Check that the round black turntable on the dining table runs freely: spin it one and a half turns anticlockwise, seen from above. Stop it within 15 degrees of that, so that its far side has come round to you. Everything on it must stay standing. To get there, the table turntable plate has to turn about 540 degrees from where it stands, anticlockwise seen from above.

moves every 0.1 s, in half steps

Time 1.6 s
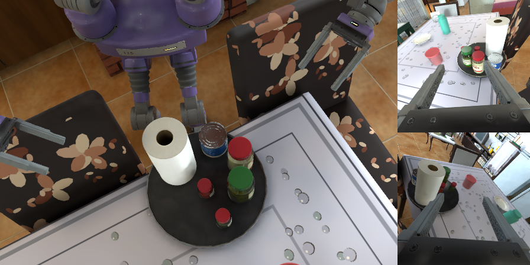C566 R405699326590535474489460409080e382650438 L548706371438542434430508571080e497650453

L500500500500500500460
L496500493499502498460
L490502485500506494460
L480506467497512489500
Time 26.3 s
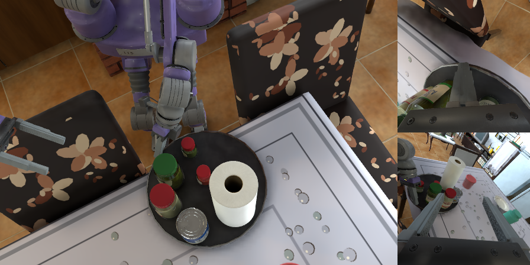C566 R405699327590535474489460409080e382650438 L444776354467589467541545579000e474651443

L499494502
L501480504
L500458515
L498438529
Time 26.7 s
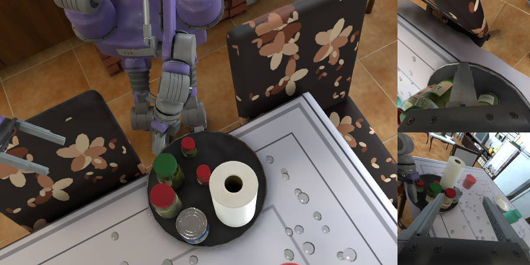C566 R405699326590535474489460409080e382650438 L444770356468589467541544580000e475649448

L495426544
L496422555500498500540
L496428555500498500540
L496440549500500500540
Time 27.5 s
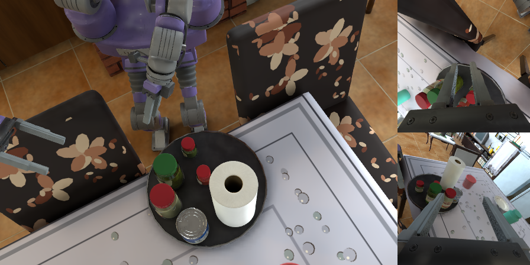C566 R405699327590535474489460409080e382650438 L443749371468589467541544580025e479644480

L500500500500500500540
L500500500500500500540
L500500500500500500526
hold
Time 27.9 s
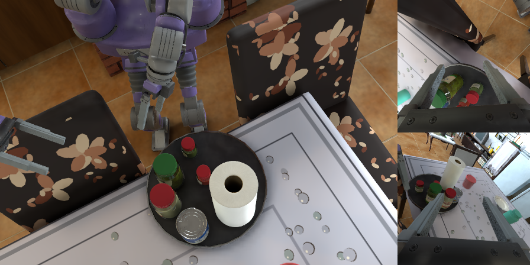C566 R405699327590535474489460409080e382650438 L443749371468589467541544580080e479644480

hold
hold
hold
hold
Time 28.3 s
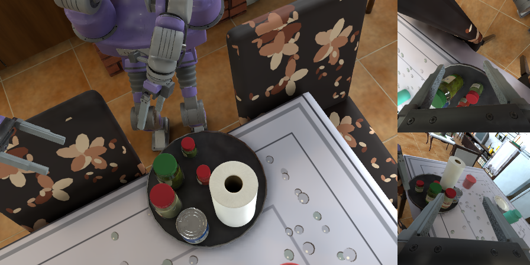C566 R405699327590535474489460409080e382650438 L443749371468589467541544580080e479644480

hold
hold
hold
hold
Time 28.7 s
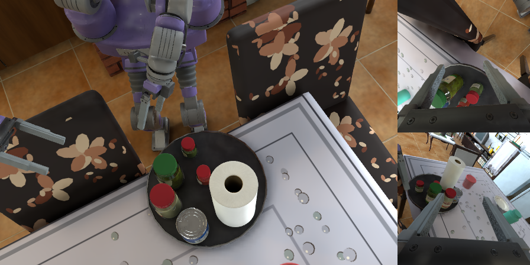C566 R405699327590535474489460409080e382650438 L443749371468589467541544580080e479644480

done
